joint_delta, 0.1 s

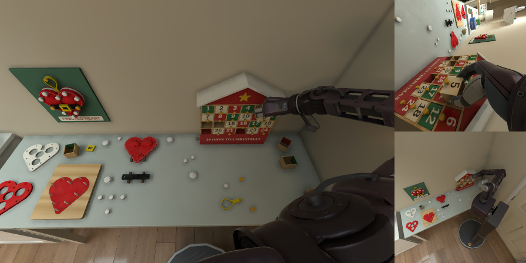R joints 28 96 -61 92 -22 26 48, 425 -465 1039, 54 -24 -81, 42 91 1, 41, tips 12 11 105, 20 65 105, 5 65 105, -9 36 47, -18 35 43. Torso joints 806. Base. Head -26 52. Camera 117 -37 1521, 56 -27 -78, -44 -90 0

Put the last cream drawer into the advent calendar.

R499490513484481510517486t501520497i499491499m500490497r500499500l500500500 B500500500 E501500
